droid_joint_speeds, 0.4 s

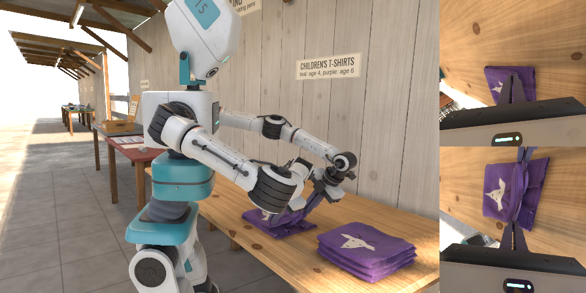R joints 64 29 -85 101 -88 64 30, 348 31 61, -25 48 -84, 50 -67 -54, 5. L joints 81 -4 -110 38 -83 104 78, 482 130 62, -37 41 -83, 47 -70 -55, 5. Torso joints 381. Base. Camera 250 -997 506, -9 98 -18, 100 9 0

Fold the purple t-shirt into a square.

[-0.08, 0.01, 0.00, -0.13, 0.04, -0.04, -0.18, 0.98, -0.17, -0.29, -0.07, -0.57, -0.07, 0.00, -0.26, 0.97, 0.000, 0.000, 0.000, 0.000]
